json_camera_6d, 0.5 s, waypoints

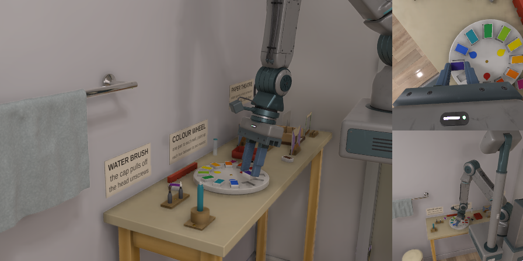R 134 96 1034, -23 97 11, -52 -22 83, 30. Base. Camera 402, 1 -97 -25
{"arm": {"position": [0.134, 0.096, 1.034], "rotation": [-0.822, -0.137, -0.553, -0.520, -0.217, 0.826], "gripper": 0.030}, "base": [0.000, 0.000, 0.000]}

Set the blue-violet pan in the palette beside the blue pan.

{"arm": {"position": [0.134, 0.106, 1.037], "rotation": [-0.820, -0.137, -0.556, -0.523, -0.218, 0.824], "gripper": 0.027}, "base": [0.000, 0.000, 0.000]}
